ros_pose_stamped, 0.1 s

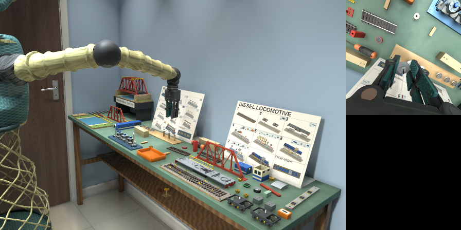R 696 -725 170, 1 0 -100, 6 100 0, 28. Base. Camera -559 -1681 529, 78 59 -22, 61 -79 3
pose: {position: {x: 0.6962, y: -0.7249, z: 0.1699}, orientation: {x: 0.028, y: 1.000, z: 0.002, w: 0.003}}
gripper: {position: 0.0277}
base: {forward: 0.0000, left: 0.0000, turn_left: 0.000}

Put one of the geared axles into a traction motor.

pose: {position: {x: 0.6615, y: -0.6973, z: 0.1769}, orientation: {x: 0.163, y: 0.987, z: 0.002, w: -0.001}}
gripper: {position: 0.0200}
base: {forward: 0.0001, left: 0.0000, turn_left: 0.000}
